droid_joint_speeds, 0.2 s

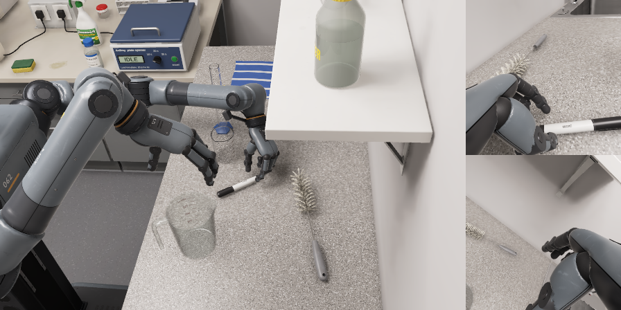R joints 102 61 -51 77 -101 98 -143, 584 -123 413, 0 0 -100, 100 0 0, 96, tips 17 -13 122, 29 106 124, 6 107 125, -18 107 121. L joints 52 48 -34 70 92 -75 -11, 665 213 38, -31 -25 -92, -77 63 8, 17, tips 17 -23 123, 26 -70 125, 6 -44 75, -13 -40 67. Torso joints 649. Camera 828 -730 1059, -16 69 -70, 99 13 -10

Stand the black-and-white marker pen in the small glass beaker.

[0.00, 0.00, 0.00, 0.01, 0.00, 0.00, 0.01, 0.00, 0.000, 0.000, 0.000, 0.000, 0.000, 0.000, 0.000, 0.000, 0.000, 0.000, 0.000, 0.000, -0.01, 0.01, 0.01, 0.03, 0.00, 0.00, 0.01, 0.82, 0.000, 0.000, 0.000, 0.000, 0.000, 0.000, 0.000, 0.000, 0.000, 0.000, 0.000, 0.000, 0.000]
